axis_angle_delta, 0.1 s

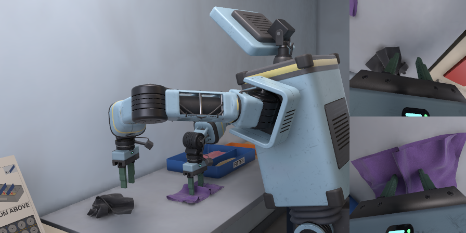R 399 47 14, -1 0 -100, 0 100 0, 56. L 454 382 134, 1 0 -100, -29 96 -1, 45. Base. Camera -460 1270 534, 61 -78 -14, -79 -61 -5

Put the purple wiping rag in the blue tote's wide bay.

right position: 0.0 0.0 -0.2; rotation: -0.87 0.48 -0.03 0.3; gripper: 5.6
left position: 0.0 0.0 0.0
base: 0.0 0.0 0.0
